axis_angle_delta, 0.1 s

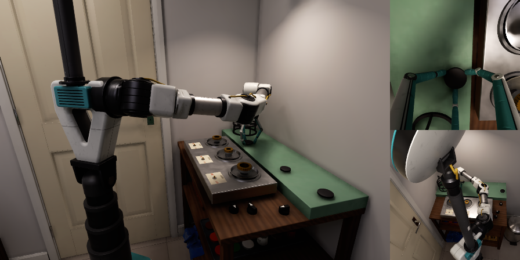R 635 -494 869, 0 0 -100, -2 100 0, 54, tips 0 -32 199, 29 18 199, -30 18 199. Base. Camera -545 -603 1335, 89 32 -32, 33 -94 -3

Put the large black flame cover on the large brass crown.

position: -0.5 0.0 4.0; gripper: 4.0; thumb: 0.0 1.1 -0.2; index: -1.5 -0.9 -0.4; middle: 1.5 -1.0 -0.4
base: 0.0 0.0 0.0
